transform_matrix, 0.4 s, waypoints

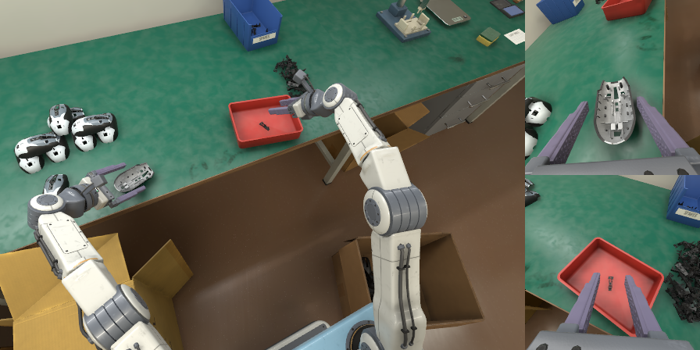R 977 -262 140, 66 24 -71, 34 -94 0, 40. L 972 214 36, 42 -69 -59, -91 -31 -28, 78. Camera 481 111 833, 38 -28 -88, -44 -89 10
right matrix: 0.671 0.337 0.660 0.977 0.239 -0.941 0.238 -0.262 0.702 -0.001 -0.712 0.140; gripper: 0.040
left matrix: -0.009 -0.908 0.420 0.972 -0.658 -0.311 -0.686 0.214 0.753 -0.282 -0.594 0.036; gripper: 0.078

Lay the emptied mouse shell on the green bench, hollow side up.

right matrix: 0.667 0.339 0.663 0.975 0.239 -0.941 0.240 -0.262 0.705 -0.002 -0.709 0.147
left matrix: -0.012 -0.902 0.431 0.938 -0.657 -0.318 -0.683 0.248 0.753 -0.292 -0.589 0.095
